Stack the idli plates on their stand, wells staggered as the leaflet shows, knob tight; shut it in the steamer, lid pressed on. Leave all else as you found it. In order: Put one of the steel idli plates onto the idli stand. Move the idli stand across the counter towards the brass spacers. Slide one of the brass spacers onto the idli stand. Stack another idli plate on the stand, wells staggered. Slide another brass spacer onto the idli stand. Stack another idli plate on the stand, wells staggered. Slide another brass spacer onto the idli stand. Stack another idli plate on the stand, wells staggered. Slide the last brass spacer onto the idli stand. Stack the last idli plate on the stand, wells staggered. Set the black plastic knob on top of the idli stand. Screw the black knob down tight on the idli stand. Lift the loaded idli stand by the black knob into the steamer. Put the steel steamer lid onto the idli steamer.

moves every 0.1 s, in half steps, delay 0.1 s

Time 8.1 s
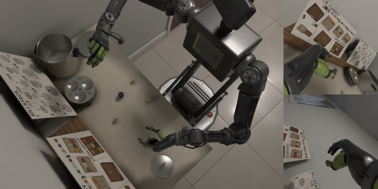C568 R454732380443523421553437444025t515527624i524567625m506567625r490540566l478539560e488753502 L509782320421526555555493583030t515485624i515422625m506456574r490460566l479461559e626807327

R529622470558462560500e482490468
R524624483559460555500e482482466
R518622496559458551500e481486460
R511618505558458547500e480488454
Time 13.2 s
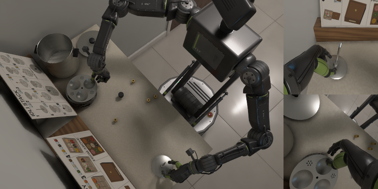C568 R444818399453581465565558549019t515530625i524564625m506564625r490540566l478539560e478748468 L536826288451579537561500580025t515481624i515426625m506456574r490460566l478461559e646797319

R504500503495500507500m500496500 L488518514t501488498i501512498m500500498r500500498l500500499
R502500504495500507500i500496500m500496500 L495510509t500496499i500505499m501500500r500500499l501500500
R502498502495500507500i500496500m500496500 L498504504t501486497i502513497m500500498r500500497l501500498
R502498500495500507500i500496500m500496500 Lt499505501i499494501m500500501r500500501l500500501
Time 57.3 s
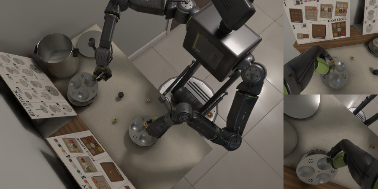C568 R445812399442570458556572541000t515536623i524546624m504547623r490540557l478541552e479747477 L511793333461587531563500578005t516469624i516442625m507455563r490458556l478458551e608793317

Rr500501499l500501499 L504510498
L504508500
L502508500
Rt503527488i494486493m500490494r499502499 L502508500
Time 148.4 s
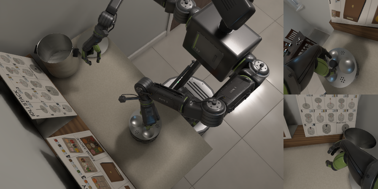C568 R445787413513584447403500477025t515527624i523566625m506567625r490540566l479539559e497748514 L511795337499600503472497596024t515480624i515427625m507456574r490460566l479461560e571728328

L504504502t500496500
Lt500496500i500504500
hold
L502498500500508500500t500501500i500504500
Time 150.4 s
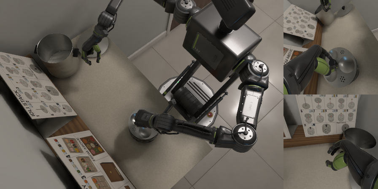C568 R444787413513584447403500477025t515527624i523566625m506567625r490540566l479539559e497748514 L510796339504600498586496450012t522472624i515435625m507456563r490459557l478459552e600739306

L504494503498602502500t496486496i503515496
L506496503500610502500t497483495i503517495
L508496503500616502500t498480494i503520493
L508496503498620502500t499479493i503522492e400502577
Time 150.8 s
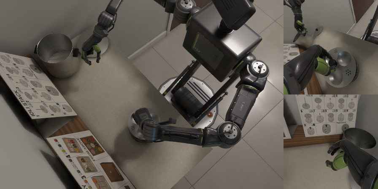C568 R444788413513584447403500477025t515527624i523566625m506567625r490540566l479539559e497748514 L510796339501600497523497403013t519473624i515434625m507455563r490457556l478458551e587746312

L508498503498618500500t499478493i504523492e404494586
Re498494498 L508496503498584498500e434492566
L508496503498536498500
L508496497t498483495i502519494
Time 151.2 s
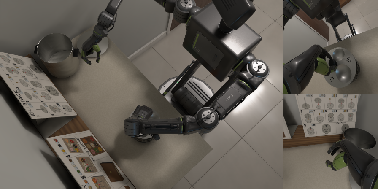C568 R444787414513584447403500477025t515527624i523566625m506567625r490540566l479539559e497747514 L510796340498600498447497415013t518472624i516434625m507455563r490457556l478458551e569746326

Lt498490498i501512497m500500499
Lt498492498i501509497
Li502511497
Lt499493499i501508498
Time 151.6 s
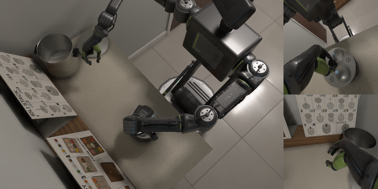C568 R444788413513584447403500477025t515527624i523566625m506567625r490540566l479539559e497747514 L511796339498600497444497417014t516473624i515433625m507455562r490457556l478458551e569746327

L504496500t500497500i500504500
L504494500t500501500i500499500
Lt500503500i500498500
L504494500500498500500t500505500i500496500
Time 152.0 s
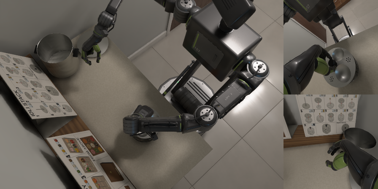C568 R444788414513584447403500477025t515527624i523566625m506567625r490540566l479539559e497747514 L511796339498600497444496417014t516473625i515432626m507455562r490457556l478458551e569746327

L500494504500462500500t500506500i500495500m500501505r500502504l500501503
Re498502498 L495496509500414500500m500502507r500501503e554504445
L497496504502388500500m500502508r500502507l501502506e580502428
L500494500502380500500m499500506r500500504
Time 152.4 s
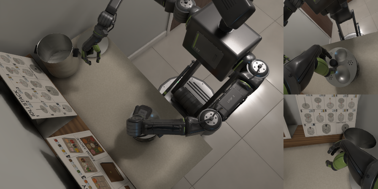C568 R444788414513584447403500477025t515527624i523566625m506567625r490540566l479539559e497747514 L510795340499600496472496404022t516479625i515427626m507456566r490458558l478459553e574746321

L500496500502382500500m499499505r500500504l500500503e592488441
L498496500502386500500i500501500r500500502l500500502e578464458
Re500506498 L498496500502398500500t499500500i500501500r500500502l500500502
L502498500502412502500m500500501
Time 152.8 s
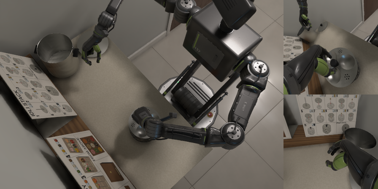C568 R445788413513584447403500477025t515527624i523566625m506567625r490540566l479539559e497748514 L509795340503600496556495417024t516480625i515426626m506457573r490458563l478460557e593742308

L502494500500420502500m500500501r500501501
L502500500502426500500r500501501e513438508
L502498500502430500500
L504498500502430500500r500501501
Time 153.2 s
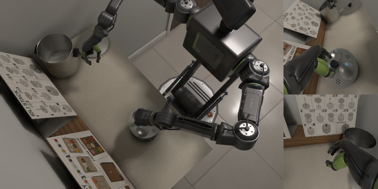C568 R444788414513584447403500477025t515527624i523566625m506567625r490540566l479539559e497748514 L509795340504600499594496466024t515480625i515426626m506457574r490459565l478461559e600729307

L504498500500428498500e487480512
L504500500500422498500e482522500
L503500496500414498500e470536502
L503498496500404498500
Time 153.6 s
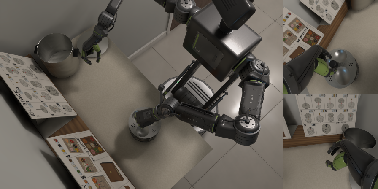C568 R444788414513584447403500477025t515527624i523566625m506567625r490540566l479539559e497748514 L509795340504600501598496520024t515480625i515426626m506457574r490460566l478461559e598725310

L504498498500392498500
L504498498500384498500e422490552
L506500499500382498500
L506498499500380496500e421506562
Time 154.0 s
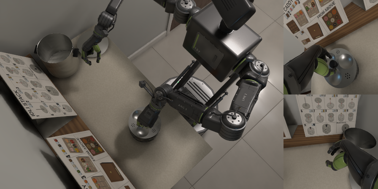C568 R444788413513584447403500477025t515527624i523566625m506567625r490540566l479539559e497748514 L509795339502600504555496584024t515480625i515426626m506457574r490460566l478461559e585726316

L508500499500380496500e426506567
L508498501500408496500e446506553
L506498503500456498500e473508525
hold
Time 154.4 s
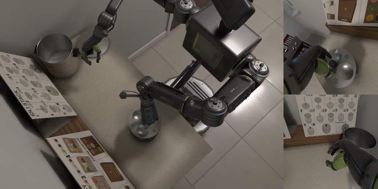C568 R444788414513584447403500477025t515527624i523566625m506567625r490540566l479539559e497748514 L510795339499600503476496597024t515480625i515426626m506457574r490460566l478461559e571727328

hold
hold
L502500502t500494500i500507500
L502502502
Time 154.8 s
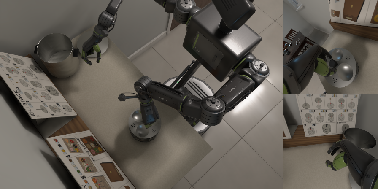C568 R445787413513584447403500477025t515527624i523566625m506567625r490540566l479539559e497748514 L510795339499600503471496596024t515480625i515426626m506457574r490460566l478461559e570727329

L502502502i500507500
Lt500495500i500504500
L504500500t501494499i501508498
L504500500500508500500t502483495i503519494m500500498r500499498l501500498
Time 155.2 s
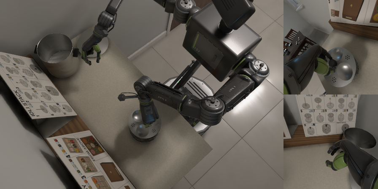C568 R444788414513584447403500477025t515527624i523566625m506567625r490540566l479539559e497748514 L510795339499600503472496596016t515475625i515432626m506457574r490460566l478461559e570728329

L502500500500548500500t502475491i504526490m500500497r500500497
L500498500500594502500t502478493i504522492m500500497l501500497
L500498500500614502500t501481495i503520494m500500497r500500497e564482448
L500496500500618502500t501483496i503517495m500500497r500500497l500500498
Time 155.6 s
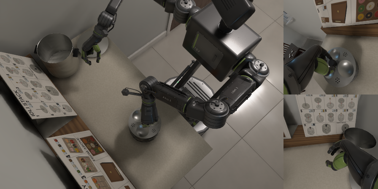C568 R444788414513584447403500477025t515527624i523566625m506567625r490540566l479539559e497748514 L510796339501600503508497600013t515473624i515435625m506457571r490460564l479460557e575726324

L498496500502618502500t501481495i502519494m500500497r500500497l500500498e574500447
L498496502502616504500m500500497r500500497l500500498
L498496502500604504500t501482495i502517495m500500497l500499498e566510460
L498496502500590504500t501484496i502514496m500500497r500499497l500499498e544506477
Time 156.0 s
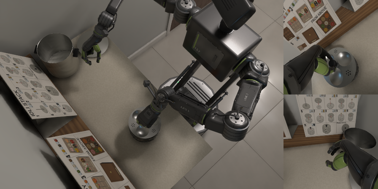C568 R444787413513584447403500477025t515527624i523566625m506567625r490540566l479539559e497748514 L510796339504600502576495565013t515474625i515435625m506456568r490460561l479460555e592726312

L498494502500582504500t501487497i502512497m500500497l500499498
L500494502500576504500t501488497i502510497l500499498
L502496502500572504500t500490498i501509498m500499498r499499499
L502494500500572502500t500492498i501508498l500499499e503532492
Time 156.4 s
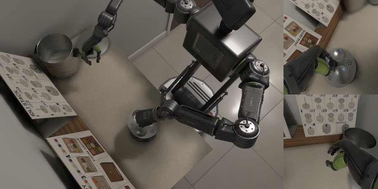C568 R444788413513584447403500477025t515527624i523566625m506567625r490540566l479539559e497748514 L509796340504600499600496496014t515474625i515435626m506456564r491459557l478459552e600729308

L502494500500574502500r499498499
L502496502500576502500t499492498
L504496502500578502500t498491498m500500501e472544505
L504498502500588502500t499490498i502509498
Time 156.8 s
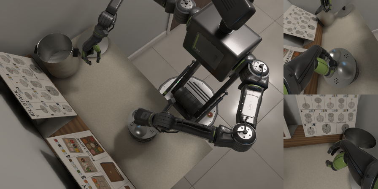C568 R444788414513584447403500477025t515527624i523566625m506567625r490540566l479539559e497748514 L509796340503600498583496444015t516475625i515435626m506455563r490458556l478458551e599738306

L506498503498600502500t499488497i502510497
L506498503498610502500m500499499e421528544
L506498503498616500500t498489497
L508498503498618500500t498487497i501511497
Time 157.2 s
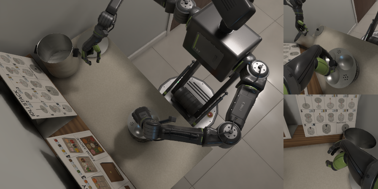C568 R444788413513584447403500477025t515527624i523566625m506567625r490540566l479539559e497747514 L509796340501600497535497406014t516475625i515435626m506456564r490457556l478458551e586746312

Re498504498 L510500503498618500500t499484496i502515496e404496586
L508498503498590498500t499483495i502517495
L508496503498542498500i503516495
Lt499484496
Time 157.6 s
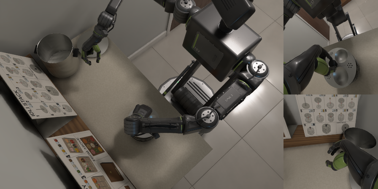C568 R444788414513584447403500477025t515527624i523566625m506567625r490540566l479539559e497747514 L510796341498600498447497415014t516474624i515435625m506455562r490457556l478458551e569746327

L507498495t499488497i502512496r500499499
Lt499486497i502514496
hold
Rt500498500i500502500m500502500 Lt500488497i502513496
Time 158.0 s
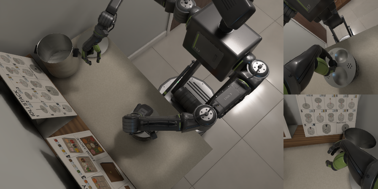C568 R444787413513584447403500477025t515527624i523566625m506567625r490540566l479539559e497747514 L510796341498600498444497417014t514473624i515434625m506455562r490457556l478458551e568746328

R512492486500492500500t500490500i500511500m500510500 Lt500495499i501506499
R530482466500482500500 L502496500t500501500i500500499
R553482439500470500500 L504494500t500503500i500498500
R573490417500462500500 L504494500t500504500i500496500
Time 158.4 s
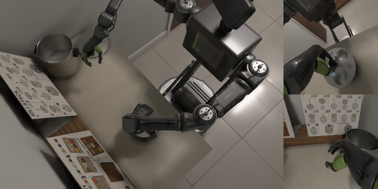C568 R447786410516584448404500471040t515520624i523575626m506574625r490540566l479539559e495747513 L510795341498600497444497417015t514474624i515433626m506455562r490457556l478458551e568746328

R583496403500458500500 L502482500t500510500i500490500m500501503r500502502l500501502
R584496399500456500500 L502466500t500508500i500490500m500502507r500501504l500501503
R585496401498456500500 L524442499i500494500m500502507r500502507l501502506
R585498401498458500500e462478418 L556416497t501501500m500501507l500501504e547456454
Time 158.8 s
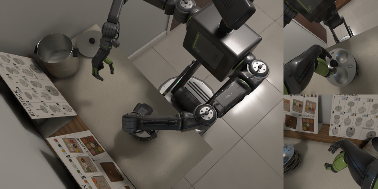C568 R465785390531584456418501443045t515517624i523577625m506577625r490540566l479539559e487748501 L510792340498600497444496417027t514482625i515424625m506456565r490458558l478459552e568744328

R587496401500458500500 L586416492t501500500m500500505r500500504l500500503
R585494401500458502500 L606440491r500500502l500500502
R587498401500456500500 L618466490m500500502r500500502
R584498399500456500500 L626486491502500498500m500500501e609500438
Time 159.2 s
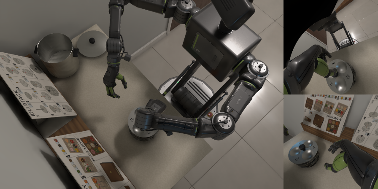C568 R484785369544584468441500419045t515517624i523577625m506577625r490540566l479539559e480745481 L526776339497600496444495417029t515483624i515423626m506457573r490459563l478460557e583737315

R583498401500458500500 L630496490r500500502l501500501e617502448
R585498401498458500500 L632498490r500501501e618502460
R571510421498466500500 L634500492r500501501
R546520450498480500500 L632498492l500501501
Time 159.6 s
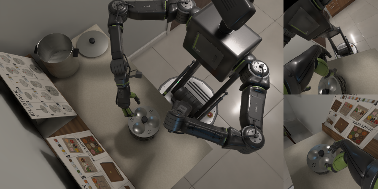C568 R502785347552584485471501404045t515517624i523577625m506577625r490540566l479539559e478747455 L553775337497600496444495417029t515484624i515423626m506457574r490459565l479460559e609736303

R524520479 L614498494
R507508495498498500500 L586498498
L550498500
hold
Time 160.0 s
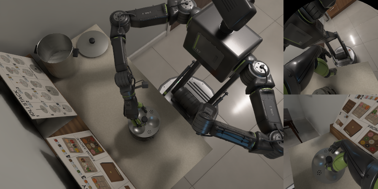C568 R509789340553584489480500402045t515517624i523577625m506577625r490540566l479539559e479750446 L576775335497600497444495417029t515484624i515423626m506457574r490460566l478461559e632739300

R496500502500502500500 L502500502
hold
L502498502
R502496504
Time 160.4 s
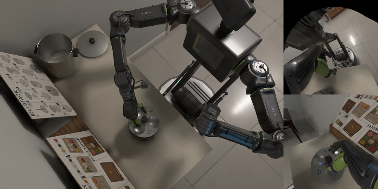C568 R509789340553584489479500402045t515517624i523577625m506577625r490540566l479539559e479750446 L580775334498600497444496417029t515484624i515423626m506457574r490460566l478461559e634739301

hold
R501496506 L500496504
R499496506
hold
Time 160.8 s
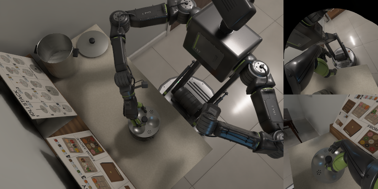C568 R509789340553584489479500402045t515517624i523577625m506577625r490540566l479539559e479750446 L580775334498600497444497417029t515484624i515423626m506457574r490460566l478461559e634739301

hold
R502498504
hold
R504502500
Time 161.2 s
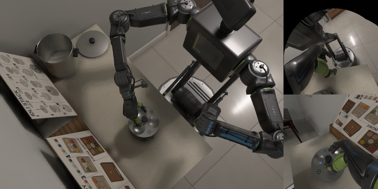C568 R509789341553584489479500402045t515517624i523577625m506577625r490540566l479539559e479750446 L580775335498600497444497417029t515484624i515423626m506457574r490460566l478461559e634739301

R505508495
R506520497
R504530502
R500522502
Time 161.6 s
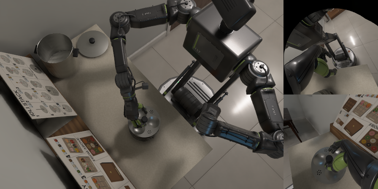C568 R510792340553584489479500402045t515517624i523577625m506577625r490540566l479539559e479751445 L580775334498600497444497417029t515484624i515423626m506457574r490460566l478461559e634739301

R500508504
hold
hold
hold
hold
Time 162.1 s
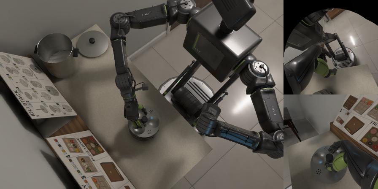C568 R510794340553584489479500402045t515517624i523577625m506577625r490540566l479539559e480753446 L580775335498600497444496417029t515484624i515423626m506457574r490460566l478461559e634739301

R500498502
R498498500
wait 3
R502502504t500505500i500495500m500496500e500498500
R502506504e500498500
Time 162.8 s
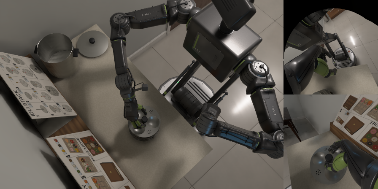C568 R509794340553584489479500402045t515517624i523577625m506577625r490540566l479539559e480753445 L580775335498600497444497417029t515484624i515423626m506457574r490460566l478461559e634739301

Rt500505500i500495500m500496500
Rt500504500i500495500m500496500
Rt500503500i500495500m500496500
R500498502t500503500i500495500m500496500
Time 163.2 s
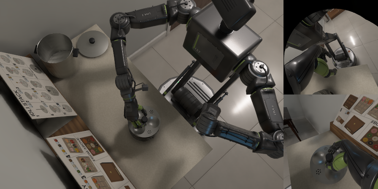C568 R510796340553584489479500402035t515522624i523571625m506572625r490540566l479539559e480753445 L580775335498600497444497417029t515484624i515423626m506457574r490460566l478461559e634739301

Rt500503500i500495500m500496500
Rt500503500i500495500m500496500
R500498502t500501501i500494500m500496501
Rt500499500i500500499m500496500
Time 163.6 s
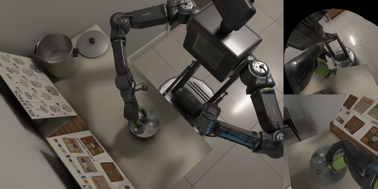C568 R510796340553584489479500402027t515525624i524566626m506568625r490540566l479539559e480753445 L580775335498600497444497417029t515484624i515423626m506457574r490460566l478461559e634739301

Rt500502500i500498499m501500500
Rt501515496i499492498m500496498r500501499l500500499
Rt503527491i498486496m500490495r500500497l500500497
Rt502525492l501500497
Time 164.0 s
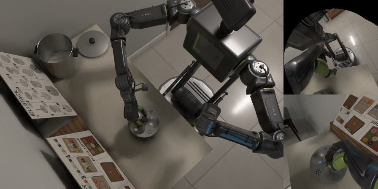C568 R509796340553584489479500402024t515526624i524565626m506566625r490540565l479539559e480753445 L580775334498600497444497417029t515484624i515423626m506457574r490460566l478461559e634739301

Ri498486496m499489496r500500497
Rr500500497l501501498
R500500502t503524492l501501498
R500510502m500490496r500500497l500500498
R500522504500502500500r500500497l500500498
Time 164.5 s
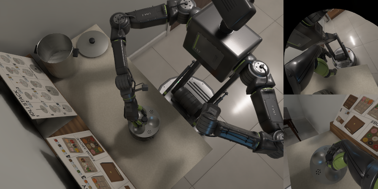C568 R510796340553584489479500402023t515527624i524564626m505564625r490540561l479540555e480753445 L580775335498600497444496417029t515484624i515423626m506457574r490460566l478461559e634739301

R499524506502522502500t503528490i497485495m500489496l500500498
R501524508504542502500t502531488i497484494m500488495r500501498l500501498
R501522510504550502500t502533487i497482494m500487495e496482515 Le498498500
R503522510502552500500r499501499l500501499
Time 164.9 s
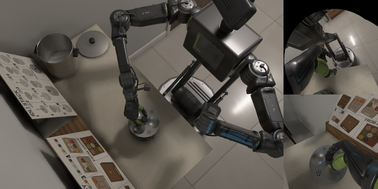C568 R509796340551584480464499407022t517526624i524564626m506563624r491540558l479540553e479749447 L581775335498600497444496417029t515484624i515423626m506457574r490460566l478461559e634739301

R503524508502554500500t502533487r499501499l500501499
R505522507504558502500i496482493
R505522505504564502500
R505522505502566502500r500501499
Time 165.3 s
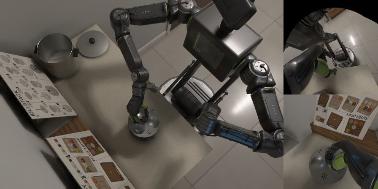C568 R510796340539584462431500428022t517527624i526564626m507564624r490541557l478541551e479750448 L580775335498600497444496417029t515484624i515423626m506457574r490460566l478461559e634739301

R505520505500566502500
R504520503502566502500
R504520503502566502500
R504518502502568502500
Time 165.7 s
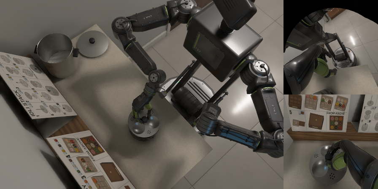C568 R510797341518583447405500468022t517527624i526564626m507564624r490542556l478542551e482755437 L581775335498600497444496417029t515484624i515423626m506457574r490460566l478461559e634739301

R504518502502568502500e544492410
R502516502502568502500e549468409
R500516500502562502500e552462417
R498516500502540502500e532478452
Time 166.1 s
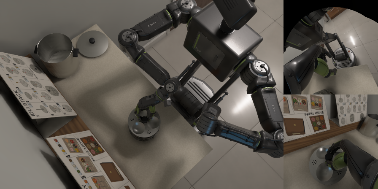C568 R511797341491583445401501517022t517527624i526564626m507564624r490542556l478542551e490752420 L581775335498600497444496417029t515484624i515423626m506457574r490460566l478461559e634739301

Le502500500
hold
hold
R498502504t502525492i496487496m499489496r500501500e505494491
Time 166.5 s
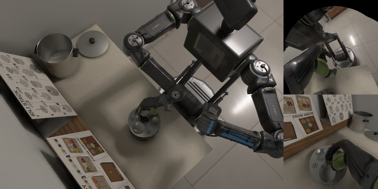C568 R511797341482583448406500533022t516527624i526564626m507564625r490542556l478542551e495748414 L581774335498600497444496417029t515484624i515423626m506457574r490460566l478461559e634739301

R502490504t500509498i499495499m500496499e507484491 Le502502500
R504488502t500499500i500501500m500501500r500499500
R504486503t501497500i501503500m500503500r500499500
R504486503t501495499i500505499m500504499
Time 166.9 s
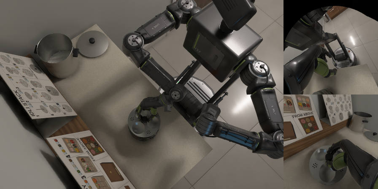C568 R511797341482584449406500533024t515526624i526565626m507566625r490543556l478542551e495746413 L580775334498600497444497417029t515484624i515423626m506457574r490460566l478461559e634739300

R502490504500494500500t501491500i499511499m500510499r500500503l500499501
R497496504502464500500t500493501i499509500m500509500r500499504l500498505
R490500503502430498500t499496501i499505500m500505501r500499508l500499504
R489500505500412496500r500499506l500499503
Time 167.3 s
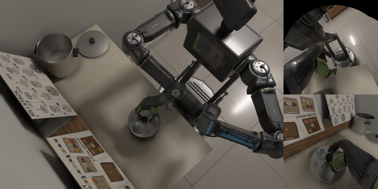C568 R512795341488584447403500522041t516518624i525575625m507575625r490541559l478540553e493744416 L581775334498600497444496417029t515484624i515423626m506457574r490460566l478461559e634739301

R491500505500408496500t500501500i499499500l500500502
R494500501502408498500t500501500r500500502
R496500498502412498500l501500502
R496498497500424498500r500500501
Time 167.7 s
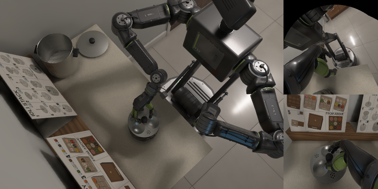C568 R511795341524584452410501457042t515518624i524575626m507575626r490540565l478540557e482741439 L580775335498600497444496417029t515484624i515423626m506457574r490460566l478461559e634739301

R496496498498436498500m499500500l500500502
R496496498500442498500l500500502
R494498499500450498500
R496496497498456498500
